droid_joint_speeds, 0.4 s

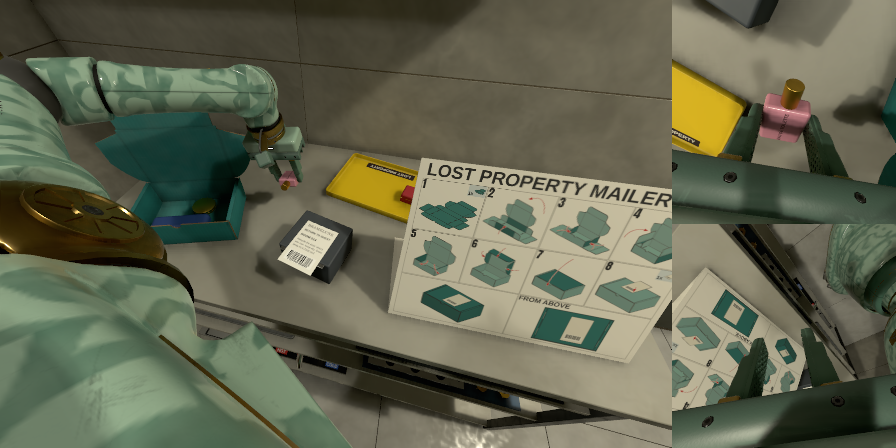R joints 104 65 -73 110 148 -111 -13, 477 -254 255, -4 37 -93, -99 -12 -1, 35. L joints 50 93 -45 114 107 -81 82, 449 472 116, 21 -1 -98, -57 81 -13, 41. Torso joints 195. Base. Head 45 50. Camera 187 55 513, 46 45 -77, 71 -71 0

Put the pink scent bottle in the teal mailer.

[0.00, 0.00, 0.00, 0.00, 0.00, 0.00, 0.00, 0.68, 0.17, 0.94, -0.78, 0.44, 0.03, 0.85, -0.46, 0.68, 0.001, 0.000, 0.000, 0.000, 0.00, 0.00]
